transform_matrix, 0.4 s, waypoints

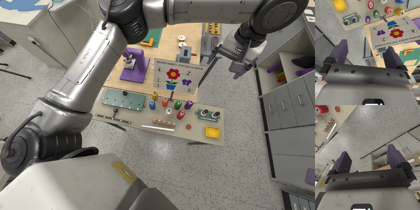R 384 -347 603, 0 0 -100, 0 -100 0, 94. L 561 18 596, 0 0 -100, 0 100 0, 94. Base. Head 39 69. Camera 203 35 895, 28 23 -93, 63 -77 0
right matrix: 1.000 0.000 -0.001 0.384 0.000 -1.000 0.000 -0.347 -0.001 0.000 -1.000 0.603; gripper: 0.094
left matrix: -1.000 -0.001 0.000 0.561 -0.001 1.000 0.000 0.018 0.000 0.000 -1.000 0.596; gripper: 0.094
base: 0.000 0.000 0.000
head: 0.685 1.199

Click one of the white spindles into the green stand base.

left matrix: -0.997 -0.076 0.004 0.528 -0.076 0.997 -0.001 0.043 -0.004 -0.001 -1.000 0.522; gripper: 0.054
